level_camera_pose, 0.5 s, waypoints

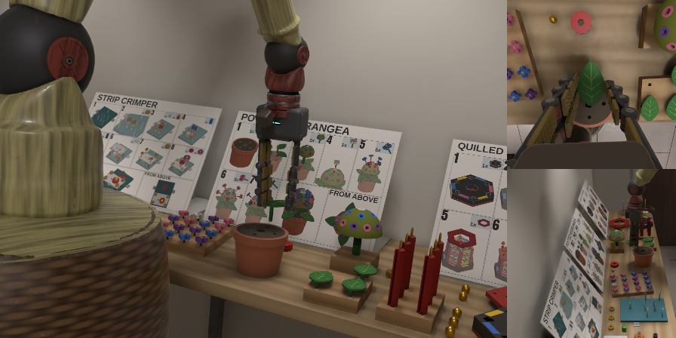R 69 272 1117, 3 100 4, 91 -1 -42, 39. Base. Camera 412, 2 19 98, 100 -8 0
R517568529503600504591499458039 B500500500

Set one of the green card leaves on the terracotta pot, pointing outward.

R516570530502600505591500458039
